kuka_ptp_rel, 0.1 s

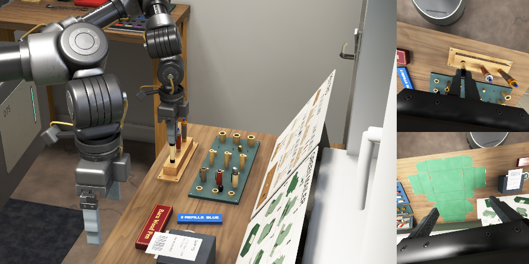R joints -20 146 30 92 -84 51 121, 458 -425 383, 0 0 -100, 0 100 0, 110. L joints 118 41 -117 126 -71 12 165, 440 277 118, 0 0 -100, 12 99 0, 9. Torso joints 672. Base. Camera 726 -1231 1022, -12 86 -50, 99 14 1

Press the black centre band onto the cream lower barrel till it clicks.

R: PTP_REL {A1 -0.11, A2 0.10, A3 0.01, A4 -0.11, A5 0.02, A6 0.04, A7 -0.01}
L: PTP_REL {A1 -0.46, A2 0.10, A3 -0.16, A4 -0.14, A5 0.13, A6 -0.46, A7 -0.25}
L: GRIP(0.3)
